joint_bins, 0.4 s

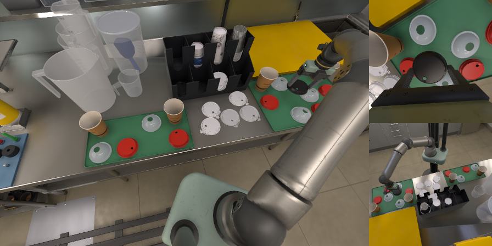R joints 19 53 7 58 -1 71 -27, 687 -167 113, -1 8 -100, 22 -97 -8, 88. Torso joints 498. Base. Head 20 60. Camera -5 173 672, 46 17 -87, 35 -94 0

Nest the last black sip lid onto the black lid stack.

113 90 127 177 141 113 174 189 128 128 128 128 128 128
